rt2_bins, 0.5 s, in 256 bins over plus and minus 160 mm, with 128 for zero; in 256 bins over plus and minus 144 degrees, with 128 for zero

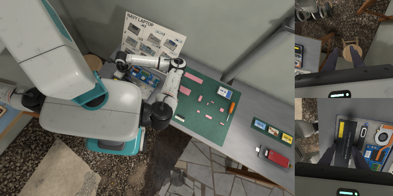R 342 -9 28, -7 3 -100, 91 -42 -7, 57. L 340 401 216, 0 0 -100, -1 100 0, 42. Base. Camera -73 -191 940, 33 1 -95, 12 -99 3

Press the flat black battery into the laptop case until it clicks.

0 130 126 127 128 127 128 159 128 128 128 128 128 128 171 128 128 128
